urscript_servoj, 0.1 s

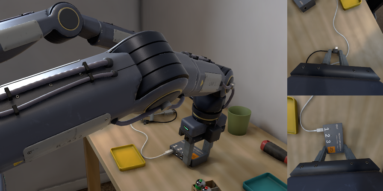R joints -11 86 24 37 -36 68 -68, 618 66 20, -3 15 -99, 99 16 -1, 55. L joints 19 75 1 31 -5 86 44, 596 324 18, -22 -36 -91, -85 52 0, 24. Torso joints 518. Camera 210 -504 485, 38 84 -39, 91 -42 -1
servoj([-0.1860, 1.4927, 0.4147, 0.6526, -0.6359, 1.1785, -1.1849]) # right
rq_move(128) # right
servoj([0.3314, 1.3127, 0.0255, 0.5449, -0.0863, 1.5065, 0.7630]) # left
rq_move(199) # left
set_torso([0.518])

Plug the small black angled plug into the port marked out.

servoj([-0.1870, 1.4930, 0.4135, 0.6529, -0.6370, 1.1776, -1.1837]) # right
rq_move(151) # right
servoj([0.3321, 1.3147, 0.0257, 0.5440, -0.0861, 1.5059, 0.7624]) # left
rq_move(252) # left
